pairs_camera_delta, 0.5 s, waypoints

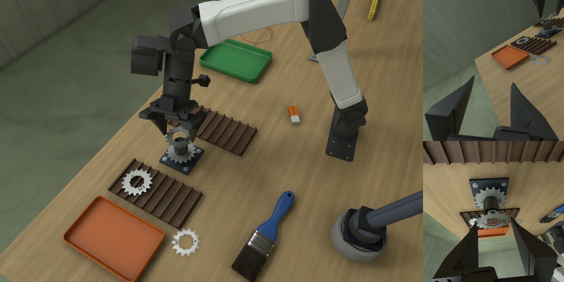R -75 -17 738, -14 90 41, 95 24 -20, 68. L -84 317 459, -66 -39 64, 70 -4 71, 75. Camera 665, -1 -61 -79

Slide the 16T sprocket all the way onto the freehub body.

R: position x=+1 y=+14 z=+16 rotation rx=-0.4 ry=-0.5 rz=+0.3 grip=-4
